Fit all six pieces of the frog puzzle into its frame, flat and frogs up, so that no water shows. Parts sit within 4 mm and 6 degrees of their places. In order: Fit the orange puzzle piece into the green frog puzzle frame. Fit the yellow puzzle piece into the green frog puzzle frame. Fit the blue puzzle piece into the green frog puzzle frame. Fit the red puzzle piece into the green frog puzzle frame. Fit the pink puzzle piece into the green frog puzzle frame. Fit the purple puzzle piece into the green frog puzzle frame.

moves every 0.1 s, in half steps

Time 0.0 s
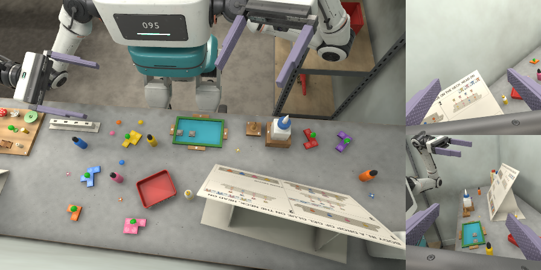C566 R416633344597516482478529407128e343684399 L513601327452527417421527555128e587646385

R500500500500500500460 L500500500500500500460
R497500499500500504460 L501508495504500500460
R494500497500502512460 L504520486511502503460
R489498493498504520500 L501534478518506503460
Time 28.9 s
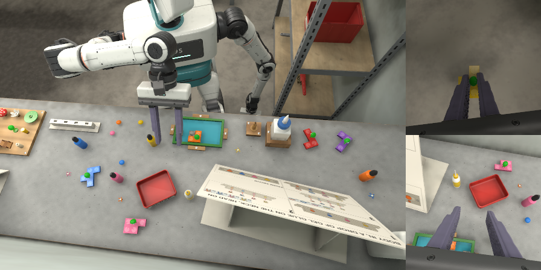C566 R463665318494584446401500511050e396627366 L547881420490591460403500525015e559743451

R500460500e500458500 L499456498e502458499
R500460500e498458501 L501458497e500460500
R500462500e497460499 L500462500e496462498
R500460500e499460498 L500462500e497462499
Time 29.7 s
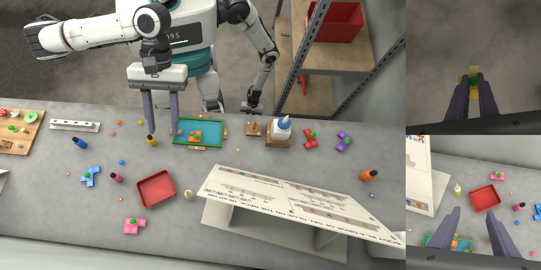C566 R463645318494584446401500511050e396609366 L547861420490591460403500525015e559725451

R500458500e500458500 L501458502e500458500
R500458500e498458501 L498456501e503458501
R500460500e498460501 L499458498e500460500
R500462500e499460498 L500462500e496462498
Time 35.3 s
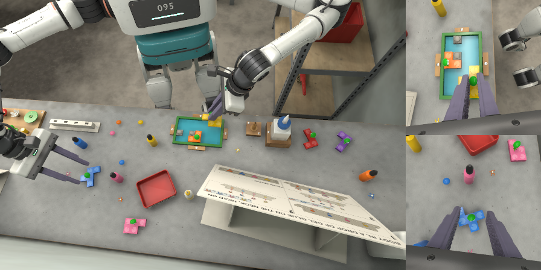C566 R392683302541590488472500404050e336629380 L493683349458591500499500600015e578626398

R498514501 L499508498499500498500
R498530501501500502486 L497516495
R498542501 L496526498
R500544500 L499534498
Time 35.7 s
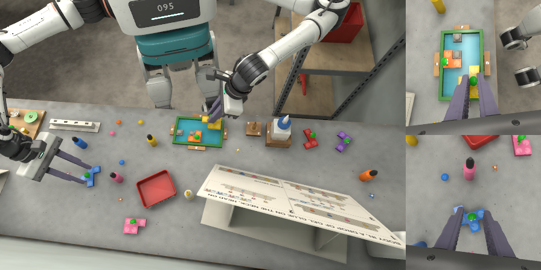C566 R392690302540591488472500404035e336630380 L493687348459591499500501600015e578628398

R501536502 L500534500
R500522500 L501528502
R500512500 L500522500
L500520500
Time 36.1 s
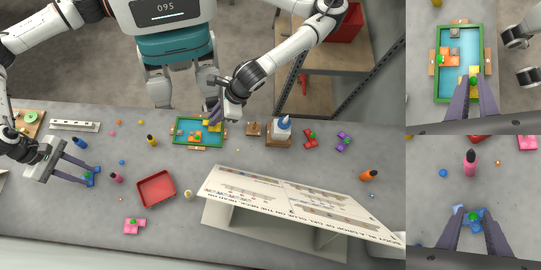C566 R392695302541591488472500404036e336632380 L493693348459591499500501600015e578631398

L500512500
hold
hold
R500500500500500500464 L503506501502500499515
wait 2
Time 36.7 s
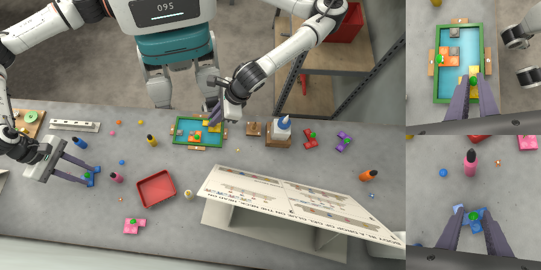C566 R392695302541591488472500404035e336632380 L493694348458591499500501600015e578631398

hold
hold
L499500498
R500488500 L499488498
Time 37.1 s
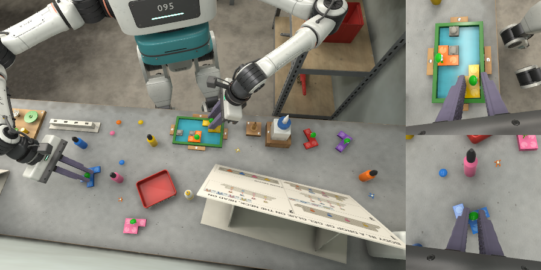C566 R392695302540591488472500404016e336632380 L493694348459591500500500600030e578631397

R500468500 L500468500
R509450499500506500500 L514450504503496498500
R521442500503520501500 L535440510509490495500
R538440501503530501500 L561442518514486492520e519466528
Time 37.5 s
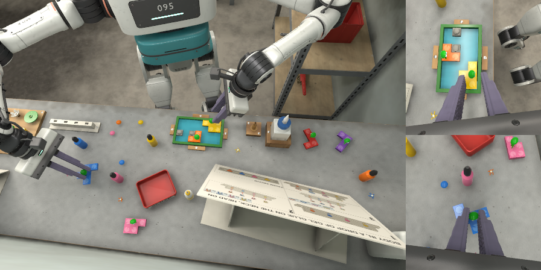C566 R395683302539591485462501408016e336629380 L498683349461592501494496600030e579627399

R550442506502534503500e506476494 L582450527518484492500e525470539
R554444510502536503500e510472490 L595462533518482492500e530482548
R560448516504536502500e514472488 L599474535517482490500e532492551
R562458524503536501500 L601488534516482488500e527494551
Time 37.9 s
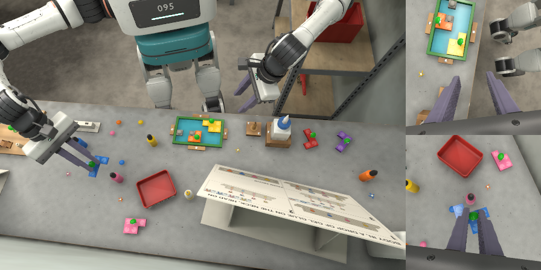C566 R408671305531592477439501421016e339624378 L519675357466594508480484597050e585623410

R563468529501538502500 L602498533514480488500
R566476534501538502500 L602508529510480490500
R568480537503538501500 L604520521506480490500
R567486536504538502500 L602526506502478492500
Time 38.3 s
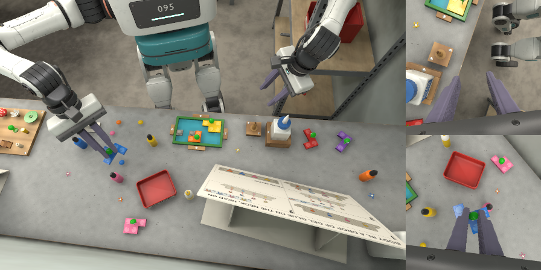C566 R422666313522593469418500442016e344619373 L542678362472595509463480591050e591624422

R568492535501536502500 L599524484499478494500
R570496534499536503500e556464461 L594516460493478495500
R569500532501538502500e567460459 L584506438485476497500
R569502532500538500500 L573500423480474502500
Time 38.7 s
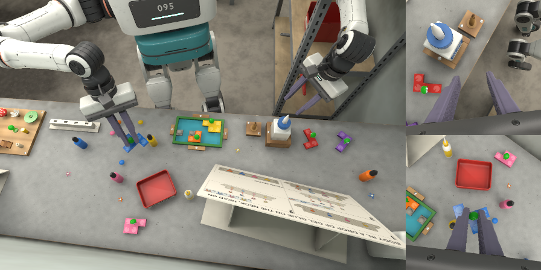C566 R438666320510593465405498467016e357611364 L562681352472596497447487584050e593626428

R569506532498538501500 L563500413477474504500
R569508532498538501500 L553504416475476505500
R569512532497538499500 L544508428476480507500
R566516531497538499500 L533510444480484505500
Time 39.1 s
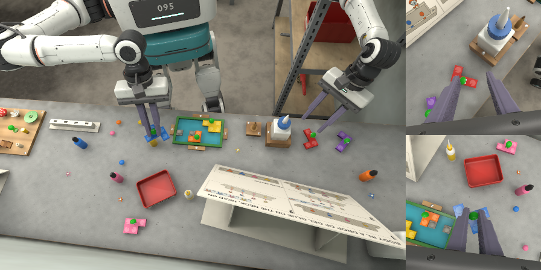C566 R453668328499592462400497496016e376605356 L574682336470592477434497575050e593628426

R565520532497536499500 L519512461484488505500
R563524533497536499500 L512508477490492503500
R563528533496538498500
R562532531496538498500
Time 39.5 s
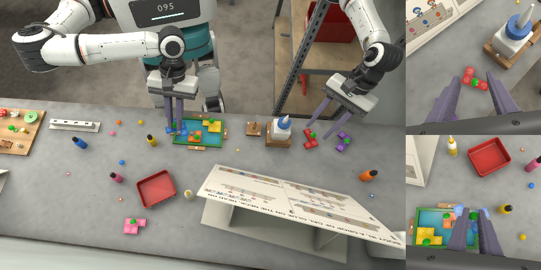C566 R467674335488591461403497525016e399604353 L576683332469590470430500572050e593629426

R559534531496536498500e595506505
R554534529496534498500 L500500500
R547532526498530497500 Le500496500
R539526519498524497500
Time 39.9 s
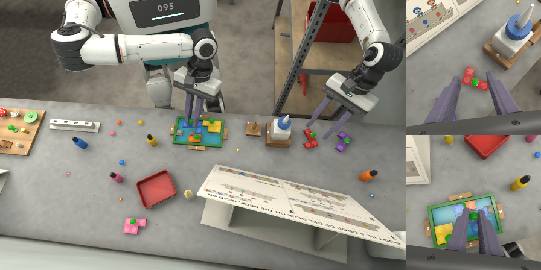C566 R478680340480591463411499546016e418606355 L576683332469590470430500572050e593629427

R530518515498518497500
R518510511499512498500
R506504503
hold
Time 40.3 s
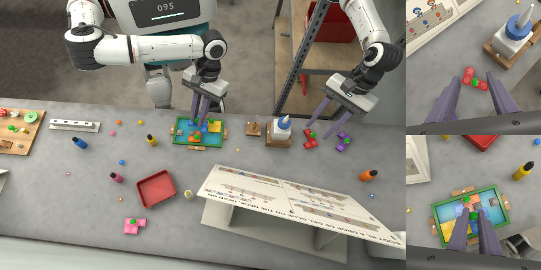C566 R482683343477591464416500555016e424608356 L576683332469590470430500572050e593629427

R500500500
hold
R501502502 L500508500
R499510503 L501522502
R499520503498500501500 L501534502500502500486
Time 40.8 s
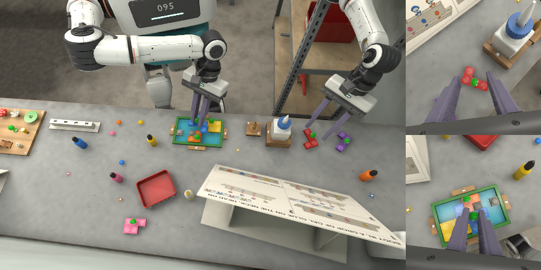C566 R482684343477591464416500554016e424608356 L576686332469590470430500572050e593630427

R500530500 L500542500
R500534500 L500540500
R500530500 L500530500
R500524500 L500516500
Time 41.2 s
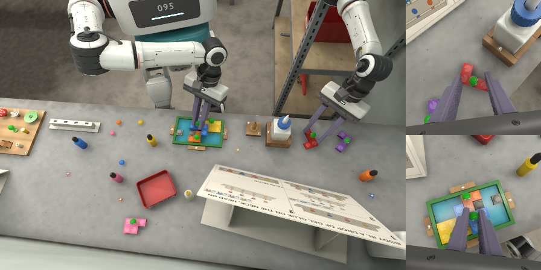C566 R482691343477590464416500554016e426612355 L576694332469590470431500572036e593632427

R500522500 L500508500
R500514500 L500502500
R500506500
hold
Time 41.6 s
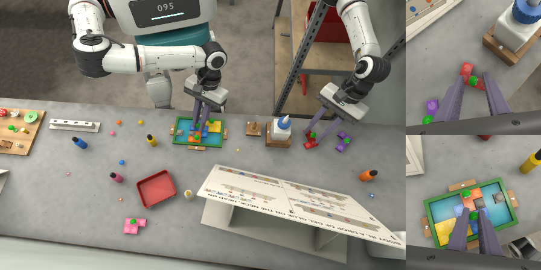C566 R482694343477590464416501554016e426613355 L576695332469590470431500572036e593632427

hold
hold
R500500500500500500513 L500500500500500500464
hold
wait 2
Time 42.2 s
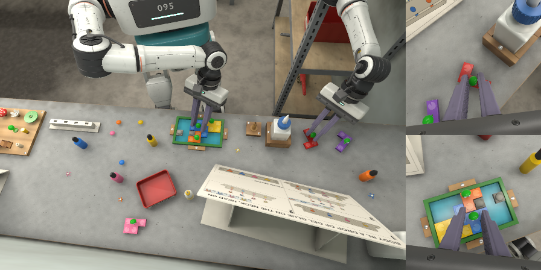C566 R482694343477590464416501554029e426613355 L576695332469590470431500572017e593632427

hold
hold
R500490500 L500488500
R500468500 L500468500
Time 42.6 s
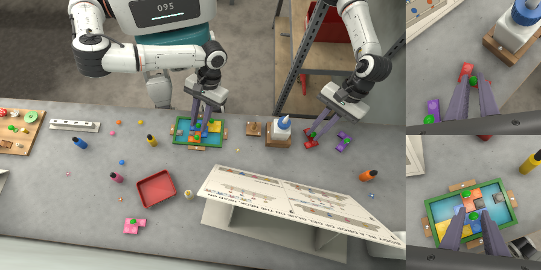C566 R482693343477590464416501554029e426613355 L576694332469590470431500572016e593632427

R493448488500502500500 L495448487498502501500
R478438466500504500500 L487436466496504500500e489476469
R463442443500506500520 L475432445497508499500
R450456425498508501500 L463428431496510498500
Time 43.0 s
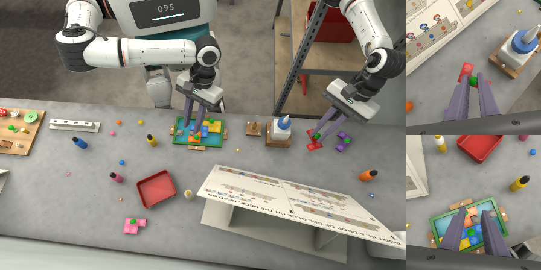C566 R476679334476590464418501557031e419608355 L572678323468590470434501575016e591627420

R445474412498508501500 L450434429495510499500
R443490408498508501500 L437444435495510499500
R440500408498508501500 L422456448495508499500
R440504408498506501500 L405472467497508499500
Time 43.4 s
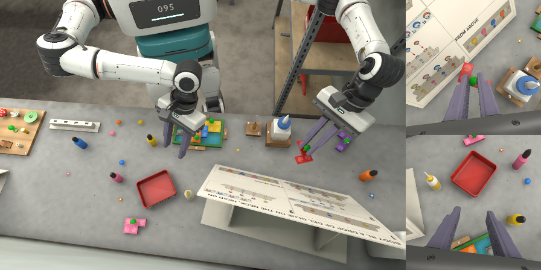C566 R465677316474590465421501562049e409608353 L560668311467589469439505579016e583622405

R442504407497506502500 L396486488497510499500
R443502408497508502500 L393498506497510499500
R441502409498508501500 L396508523498510501500
R441502409498506501500 L398514535498510501500e503494505
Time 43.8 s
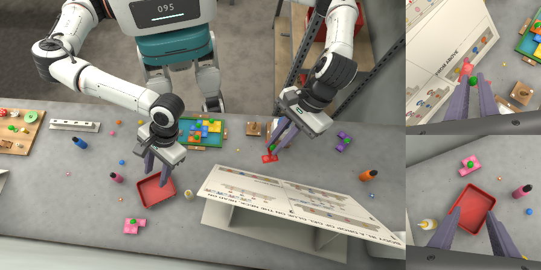C566 R452678295471589466425500566049e404611351 L536667311465589470445507584016e580621402

R442502407498506501500 L401518545500510500500e503494505
R442504407498508501500 L404518550501512502500
R446510414498508501500 L404522550503512501500
R454516425497506502500 L405524548503510501500
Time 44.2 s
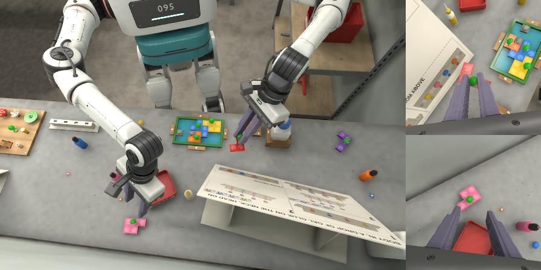C566 R437680273468589469430499571049e407617350 L512672323463589474453507588016e580621402

R465518439496504500500 L402524547503510501500
R477518456 L402524542504510500500
R490514474498500501500 L400524539505510501500
R498506489 L399524537505510501500e460494458
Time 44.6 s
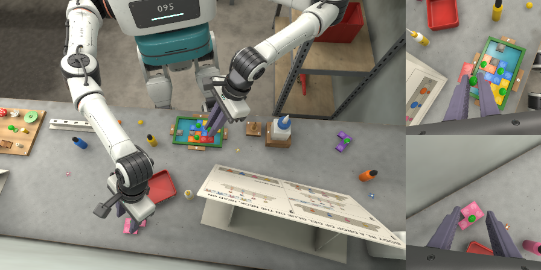C566 R433683265467589468431500572049e414623350 L489677332461590480460504592016e575621395

L405524536504510500500e454492457
L417522532503510501500e457498462
L433520527504508502500
L454516520
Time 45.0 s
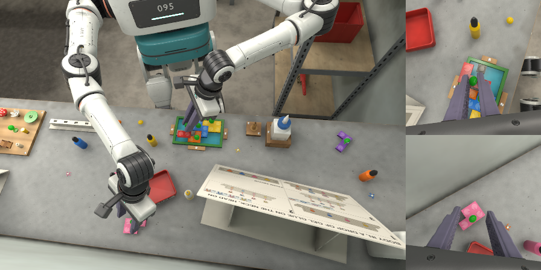C566 R433683265467589468431500572049e415623350 L472682339460590485466501594016e565620387

L472510511501502502500
L489504504
hold
hold
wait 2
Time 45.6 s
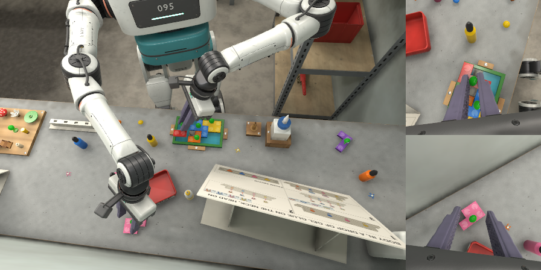C566 R433683265467589468431500572049e415623350 L470683340460590485466500594016e564621385

R498514501 L502506499501502497500
R498530504500502500486 L502514499
R499542503 L499526498
R500544500 L500534500
